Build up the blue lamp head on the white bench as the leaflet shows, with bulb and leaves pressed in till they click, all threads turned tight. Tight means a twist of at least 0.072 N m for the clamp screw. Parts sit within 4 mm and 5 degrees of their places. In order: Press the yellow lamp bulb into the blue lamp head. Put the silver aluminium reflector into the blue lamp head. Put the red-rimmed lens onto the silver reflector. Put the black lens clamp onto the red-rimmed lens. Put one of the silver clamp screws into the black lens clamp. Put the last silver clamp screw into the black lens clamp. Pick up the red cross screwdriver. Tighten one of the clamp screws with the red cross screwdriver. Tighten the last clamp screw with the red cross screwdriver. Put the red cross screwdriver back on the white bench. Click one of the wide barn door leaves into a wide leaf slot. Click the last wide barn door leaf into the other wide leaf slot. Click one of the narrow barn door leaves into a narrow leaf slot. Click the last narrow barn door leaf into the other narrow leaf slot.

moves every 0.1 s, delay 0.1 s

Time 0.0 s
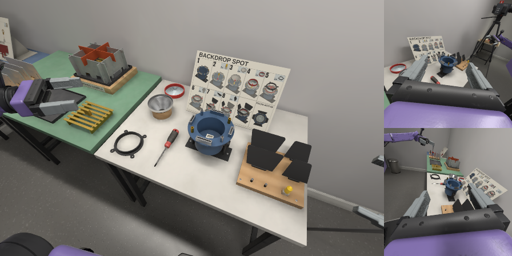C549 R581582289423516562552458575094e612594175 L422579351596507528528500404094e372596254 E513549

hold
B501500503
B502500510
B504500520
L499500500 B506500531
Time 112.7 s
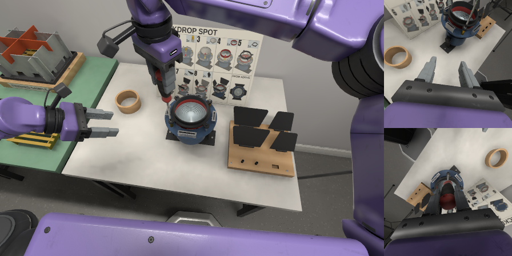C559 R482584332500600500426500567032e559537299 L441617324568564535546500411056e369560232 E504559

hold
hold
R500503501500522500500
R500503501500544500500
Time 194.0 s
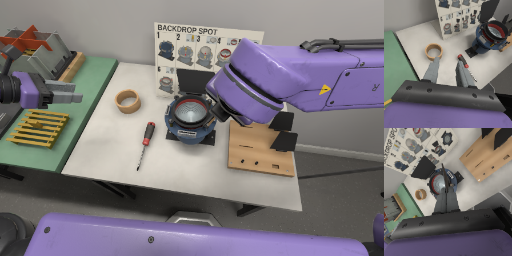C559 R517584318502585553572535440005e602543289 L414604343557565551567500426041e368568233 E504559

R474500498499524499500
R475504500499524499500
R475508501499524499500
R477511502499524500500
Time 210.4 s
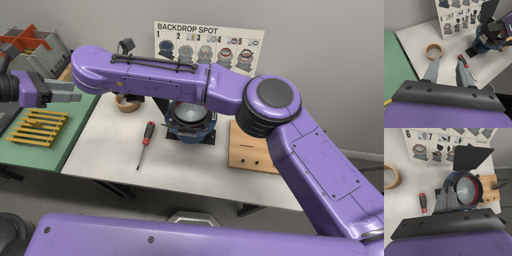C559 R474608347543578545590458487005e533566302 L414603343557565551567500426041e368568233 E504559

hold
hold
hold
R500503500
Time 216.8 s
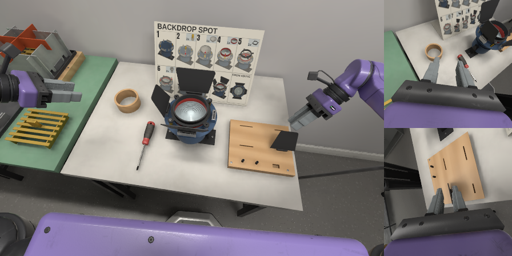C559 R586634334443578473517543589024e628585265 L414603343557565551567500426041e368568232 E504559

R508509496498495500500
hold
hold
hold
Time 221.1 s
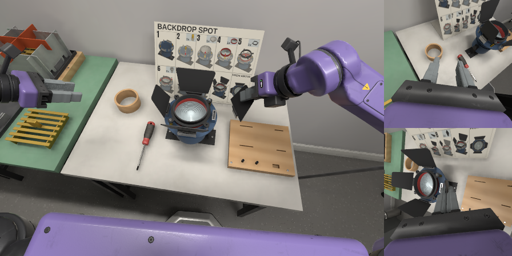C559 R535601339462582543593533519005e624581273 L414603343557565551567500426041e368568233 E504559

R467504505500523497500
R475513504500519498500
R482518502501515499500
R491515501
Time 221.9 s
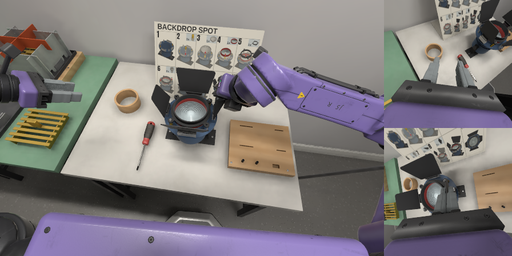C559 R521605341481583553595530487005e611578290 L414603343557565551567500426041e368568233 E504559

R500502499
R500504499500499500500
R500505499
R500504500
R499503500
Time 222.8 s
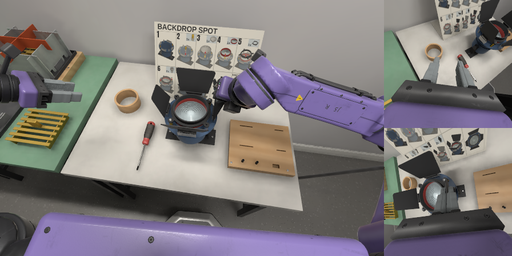C559 R521607341481583553595530488005e611579290 L414603343557565551567500426041e368568233 E504559

R504502499501500507500
R507503499502500511500
R509504499502500512500
R507503499502500509500
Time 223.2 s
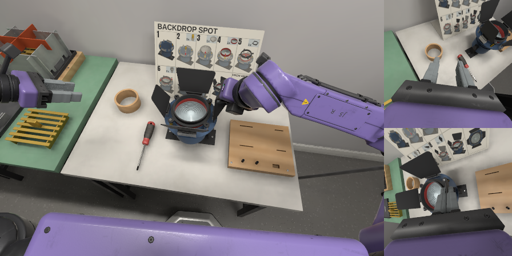C559 R522608340475580554592537488005e613582287 L414603343557565551567500426041e368568233 E504559

hold
hold
hold
hold
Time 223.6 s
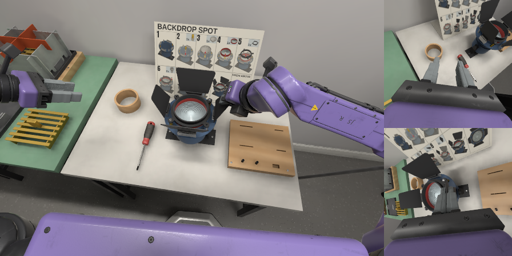C559 R523608340470578555590543489005e617585283 L414603343557565551567500426041e368568233 E504559

hold
R500503500e499506500
R500506500
R500509500
R500510500
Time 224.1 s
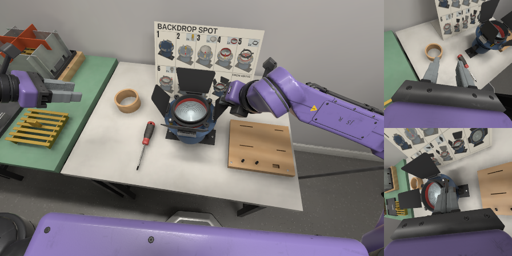C559 R523609340470578555590542489005e617586283 L414603343557565551567500426041e368568233 E504559

R500510500
R500511500
R500511500499500500500
R499509501
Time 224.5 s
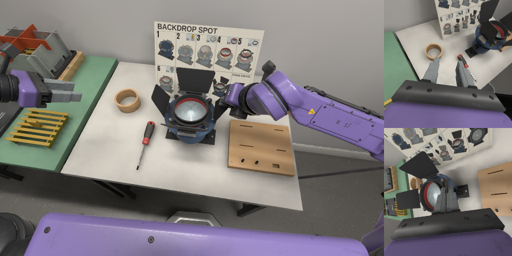C559 R524611341470577556590543489005e617587282 L414603344557564551567500426041e368568233 E504559

R499504501
R499499501
R499498501
hold
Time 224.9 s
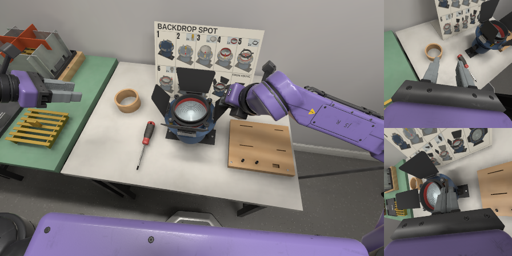C559 R524610340470578555590543489005e617587282 L414603343557565551567500426041e368568233 E504559

hold
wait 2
R500500500
hold
hold
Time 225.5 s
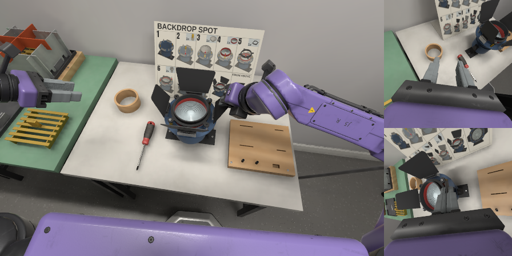C559 R523610340470578555590543488005e617586282 L414603343557565551567500426041e368568233 E504559

hold
R500500500500500500517
hold
hold
hold
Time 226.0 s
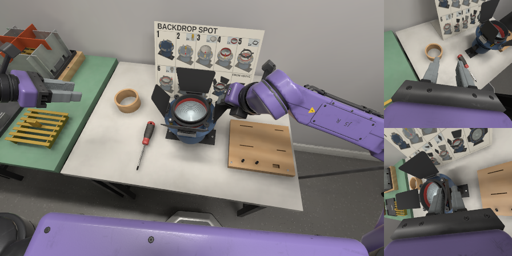C559 R524610340470578555590543488022e617586282 L414603343557565551567500426041e368568233 E504559

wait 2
R503491494
R507481488
R513471481
R519467476500500500528
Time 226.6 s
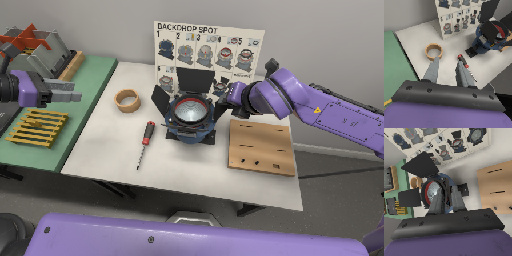C559 R525607338470578555590543488022e618585281 L414603343557565551567500426041e368568232 E504559

R529468474
R539473474
R547482478
R550491482
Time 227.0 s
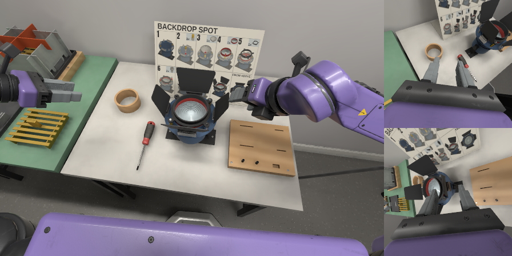C559 R535597330470578555590543489050e625580273 L414603343557564551567500426041e368568232 E504559

R544500487
R534506493
R520506497
R510504500
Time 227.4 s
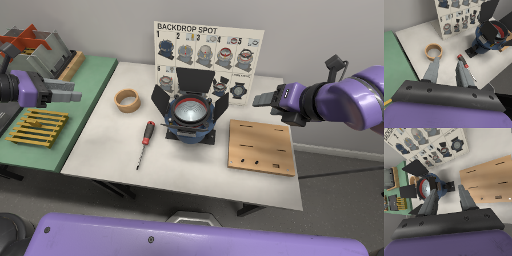C559 R548597326470578555590543489050e633576254 L414603343557564551567500426041e368568233 E504559

hold
hold
hold
hold
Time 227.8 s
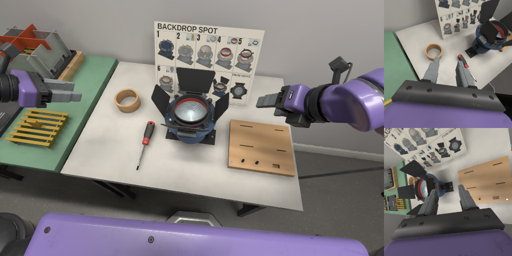C559 R550597326470578555590543488050e634575251 L414603343557565551567500426041e368568233 E504559

hold
hold
hold
hold
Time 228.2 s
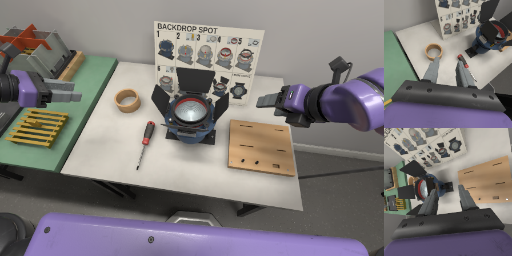C559 R550597326470578555590543488050e634575251 L414603343557565551567500426041e368568233 E504559

hold
hold
hold
hold
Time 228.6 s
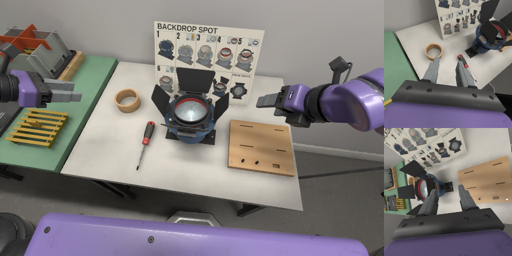C559 R550597326470578555590543488050e634575251 L414603343557565551567500426041e368568233 E504559

done
